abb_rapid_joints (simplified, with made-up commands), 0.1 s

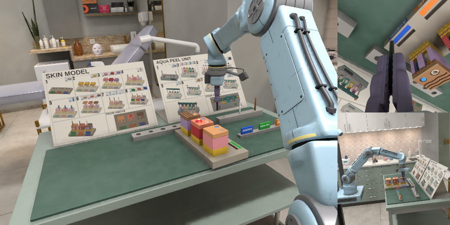R joints 26 42 19 70 -37 82 -86, 650 -169 148, 1 0 -100, -82 57 -1, 5. Torso joints 488. Camera -77 265 409, 89 -30 -34, -34 -94 -7
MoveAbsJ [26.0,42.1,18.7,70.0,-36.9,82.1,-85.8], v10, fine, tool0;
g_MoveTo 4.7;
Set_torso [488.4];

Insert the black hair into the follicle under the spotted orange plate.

MoveAbsJ [26.0,35.3,20.8,81.3,-34.9,77.7,-77.9], v500, fine, tool0;
g_MoveTo 0.5;
